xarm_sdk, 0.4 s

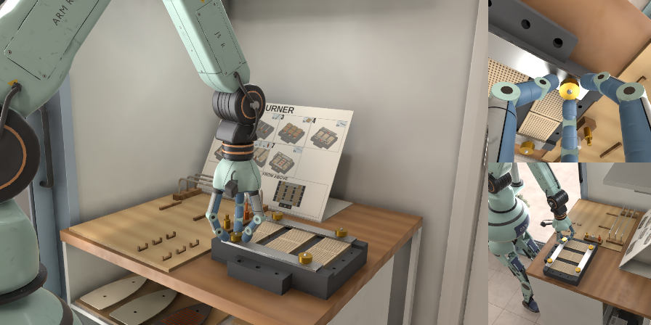R 397 -73 67, 0 1 -100, -3 100 1, 29, tips 0 -22 146, 20 11 147, -20 11 146. Base. Camera -246 -577 405, 77 59 -24, 61 -79 2
arm.set_servo_cartesian([397.4, -72.9, 67.2, 179.7, -0.1, -178.4])
arm.set_gripper_position(175)
arm.move_thumb(0.0, -22.5, 146.3)
arm.move_index(19.8, 11.2, 146.6)
arm.move_middle(-19.8, 11.1, 146.3)
base.move(0.0, 0.0, 0.0)

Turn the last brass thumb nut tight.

arm.set_servo_cartesian([398.4, -73.1, 67.2, 180.0, 0.2, -123.8])
arm.set_gripper_position(124)
arm.move_thumb(0.0, -18.5, 146.3)
arm.move_index(15.8, 9.2, 146.6)
arm.move_middle(-15.8, 9.1, 146.3)
base.move(0.1, 0.0, 0.0)
